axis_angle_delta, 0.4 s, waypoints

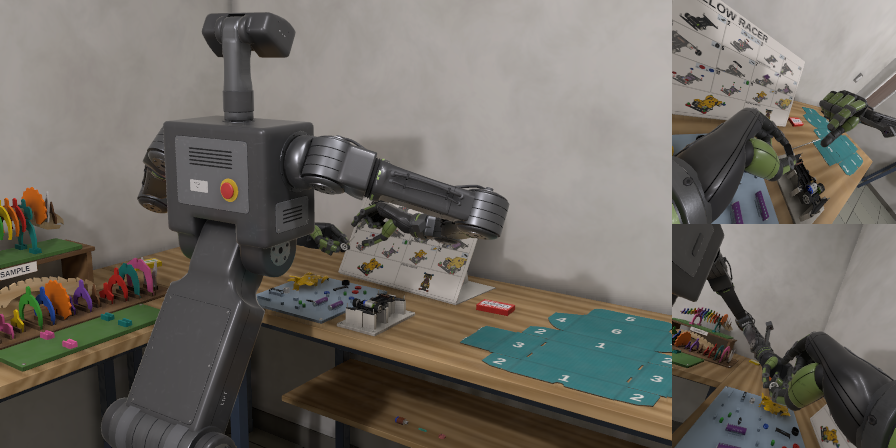R 375 -76 201, -23 78 -58, 14 62 77, 25, tips 15 19 124, 15 75 126, 6 43 74, -10 40 66, -22 39 59. L 387 -7 150, -22 -92 -32, -97 24 -2, 8, tips 16 -31 124, 15 -62 125, 7 -45 62, -10 -43 56, -22 -41 51. Base. Camera -1182 -1092 664, 80 56 -23, 57 -82 0

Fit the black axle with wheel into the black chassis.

right position: -0.1 -0.2 0.2; rotation: 0.23 0.52 0.82 0.3; thumb: 0.0 0.0 0.0; index: 0.0 0.0 0.0; middle: 0.0 0.0 0.0; ring: 0.0 0.0 0.0; little: 0.0 0.0 0.0
left position: 0.0 0.1 0.0; gripper: 0.0; thumb: 0.1 -1.3 -0.4; index: 0.1 1.2 -0.4; middle: 0.0 0.0 0.0; ring: 0.0 0.0 0.0; little: 0.0 0.0 0.0
base: 0.0 0.0 0.0
